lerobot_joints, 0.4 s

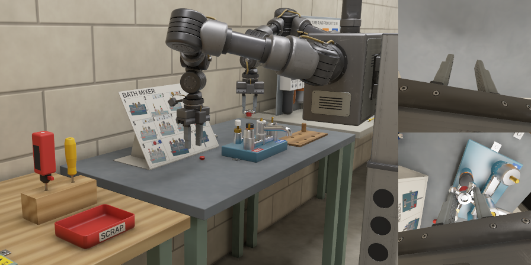R joints 112 18 -111 115 -69 13 66, 465 -129 981, 1 0 -100, -88 -48 0, 31. L joints 111 43 -120 120 -68 5 -29, 459 299 933, 1 -1 -100, -23 -97 1, 39. Torso joints 726. Base. Camera -346 1535 1304, 52 -82 -22, -84 -54 1
{"right_j1.pos": 111.9, "right_j2.pos": 18.1, "right_j3.pos": -110.7, "right_j4.pos": 114.7, "right_j5.pos": -69.3, "right_j6.pos": 13.0, "right_j7.pos": 66.3, "right_grip.pos": 28, "left_j1.pos": 110.5, "left_j2.pos": 42.6, "left_j3.pos": -120.4, "left_j4.pos": 119.6, "left_j5.pos": -68.1, "left_j6.pos": 5.0, "left_j7.pos": -29.2, "left_grip.pos": 36, "t1.pos": 726.3, "forward.pos": 0.0, "left.pos": 0.0, "turn_left.pos": 0.0}

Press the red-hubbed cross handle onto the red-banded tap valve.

{"right_j1.pos": 113.9, "right_j2.pos": 5.9, "right_j3.pos": -105.3, "right_j4.pos": 115.6, "right_j5.pos": -68.7, "right_j6.pos": 15.7, "right_j7.pos": 73.6, "right_grip.pos": 19, "left_j1.pos": 109.5, "left_j2.pos": 43.8, "left_j3.pos": -121.2, "left_j4.pos": 118.4, "left_j5.pos": -67.7, "left_j6.pos": 3.8, "left_j7.pos": -31.6, "left_grip.pos": 36, "t1.pos": 725.7, "forward.pos": -0.1, "left.pos": 0.0, "turn_left.pos": 0.0}
